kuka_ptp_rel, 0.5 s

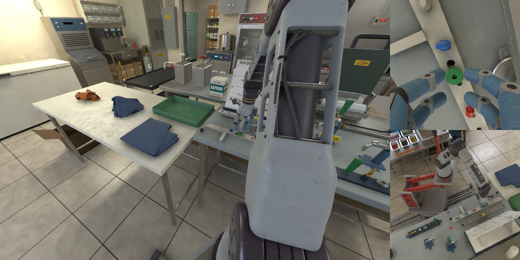R joints 44 32 101 0 46 37, 686 -392 944, 1 -1 -100, 16 -99 1, 23, tips 18 -20 147, 18 20 147, -18 20 146, -18 -20 146. Torso joints 403. Base. Head -31 37. Camera 289 145 1388, 69 -41 -60, -52 -86 0

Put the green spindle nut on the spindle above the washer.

PTP_REL {A1 -0.01, A2 2.77, A3 0.96, A4 -0.02, A5 -3.74, A6 0.04}
GRIP(23.4)
SET_index({index_x 0.0, index_y -1.2, index_z -0.1})
